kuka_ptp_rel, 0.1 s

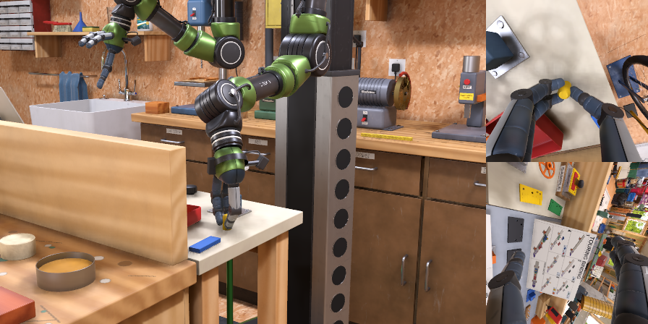R joints 13 -8 134 1 -110 -47, 498 -232 308, 71 34 -61, 44 47 77, 126, tips 0 -75 146, 12 74 147, -12 74 147. L joints 16 6 76 -31 -66 -114, 498 387 21, -4 -11 -99, 29 95 -11, 5, tips 0 11 144, 12 -12 146, -12 -10 145. Torso joints 843. Base. Camera 1148 1292 380, -59 -78 -21, -80 61 0

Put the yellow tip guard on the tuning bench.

L: PTP_REL {A1 -0.02, A2 0.08, A3 -0.35, A4 -0.07, A5 0.22, A6 0.17}
L: GRIP(0.3)
L: SET_thumb({thumb_x 0.0, thumb_y 10.6, thumb_z 5.1})
L: SET_index({index_x 0.0, index_y -12.6, index_z 6.3})
L: SET_middle({middle_x 0.0, middle_y -7.3, middle_z 3.4})
